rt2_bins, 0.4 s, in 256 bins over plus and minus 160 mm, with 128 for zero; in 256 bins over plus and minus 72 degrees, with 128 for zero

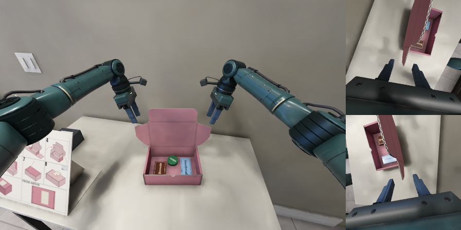R 615 -170 1023, -3 26 -97, 100 -2 -4, 50. L 624 155 1023, -5 -26 -96, -100 2 5, 49. Base. Camera 118 -1 1360, 84 -1 -55, -1 -100 0

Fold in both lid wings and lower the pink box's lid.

0 127 130 116 128 128 128 145 127 125 116 128 128 128 142 128 128 128
